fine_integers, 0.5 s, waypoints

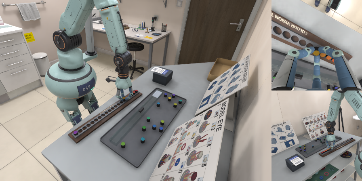R 360 33 41, -1 0 -100, 11 99 0, 14, tips 0 -16 146, 12 7 146, -13 8 146. Base. Camera 798 -527 604, -44 69 -58, 84 55 2
36005,3295,4110,-1723,-31275,-40,1385,0,-1556,14581,1191,703,14619,-1319,793,14587,0,0,0

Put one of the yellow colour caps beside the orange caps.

36031,3305,3547,-1723,-31292,-42,8,0,-381,13981,-313,-232,13688,81,-207,13787,-12,-2,0
